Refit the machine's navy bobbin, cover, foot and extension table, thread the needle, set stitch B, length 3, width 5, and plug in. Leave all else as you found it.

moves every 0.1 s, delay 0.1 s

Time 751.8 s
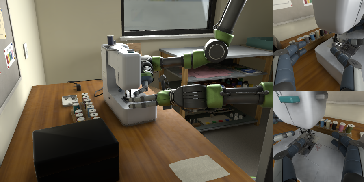C520 R490586480437528427423493564072t500454645i512544647m488544647e593548512 L498585446406522526531523592065t500542645i512459646m488459647e628551398

L490500504
hold
hold
L500499501
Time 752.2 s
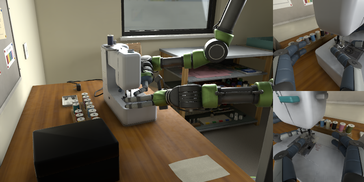C520 R489586480437528427423493564072t500454645i512544647m488544647e593548512 L494586446406522525530524592065t500542645i512459646m488459647e624551399

hold
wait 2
L500499501
L500499503
L500499504
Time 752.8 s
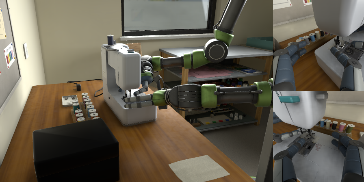C520 R490586480437528427423493564072t500454645i512544647m488544647e593548512 L494586447406522525530524592065t500542645i512459646m488459647e624551399

L500499504500501499500
L500499504t500502500
L499499505
L499499505501500500500t500504500
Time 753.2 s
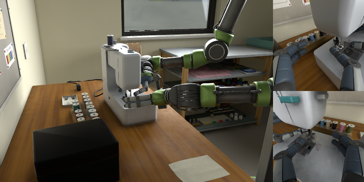C520 R490586479437528427423493564072t500454645i512544647m488544647e593548512 L493586447406523525531524592063t500539645i512459646m488459647e623551399

L499499506t500506501
L501499500500500500500t500507501
Lt500509501
Lt500510500
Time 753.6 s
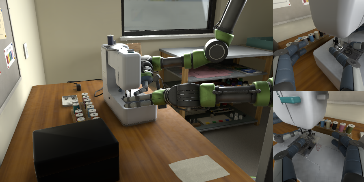C520 R490586479437528427423493564072t500454645i512544647m488544647e593548512 L493586448406523526531524592061t500537645i512459646m488459647e623551399

Lt500509500
Lt500509500
Lt500510500
L502499502501500500500
L501497502502501502500t500510500
L501494502503503503500t500510500
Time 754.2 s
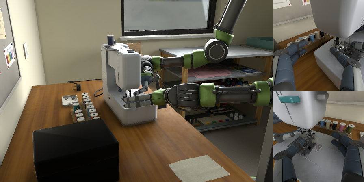C520 R490586479437528427423493564072t500454645i512544647m488544647e593548512 L493586447406523525531524592064t500540646i512459646m488459647e623551399

L501491502504504504500t500511500
L501489502505505505500
L501489502505505506500
L501488502505505506500t500511499
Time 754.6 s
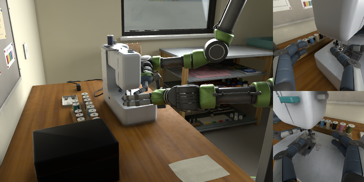C520 R489586479437528427423493564072t500454645i512544647m488544647e593548512 L493584447406519529533522592064t500541646i512459646m488459647e623551399

L501488502505505506500t500511499
L501488502506505506500t500512499
L501488503506506506500
L501489503505505505500
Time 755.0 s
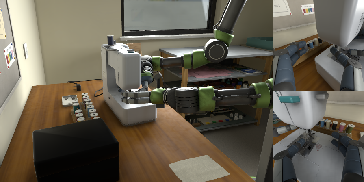C520 R489586479437528427423493564072t500454645i512544647m488544647e593548512 L492580447407510535536519591065t500541645i512459646m488459647e621550399

L502492503504504504500
Lt500512500
L502496503
hold
